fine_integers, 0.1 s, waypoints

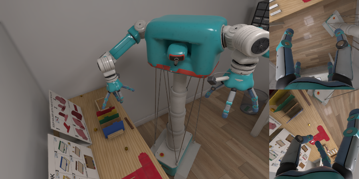R 483 -142 329, 0 20 -98, 29 94 19, 12, tips 0 -13 124, 96 0 108, 0 12 123, -96 0 108. L 409 337 472, 0 0 -100, 0 -100 0, 126, tips 0 73 123, 73 0 123, 0 -73 123, -73 0 123. Base. Camera 901 337 851, -61 -53 -59, -59 80 -11
48273,-14205,32947,-4488,-30701,-3044,1186,0,-1281,12364,9640,0,10806,0,1244,12320,-9639,0,10807,40877,33672,47237,31406,12,-29,12610,0,7271,12313,7279,0,12309,0,-7280,12308,-7279,0,12309,0,0,0

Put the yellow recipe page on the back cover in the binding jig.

48025,-26068,22660,-6520,-30665,-1558,1228,0,-1268,12359,9645,0,10800,0,1303,12352,-9645,0,10800,41002,33595,47185,31412,7,-17,12610,0,7273,12311,7281,0,12308,0,-7280,12308,-7280,0,12308,2,0,-1
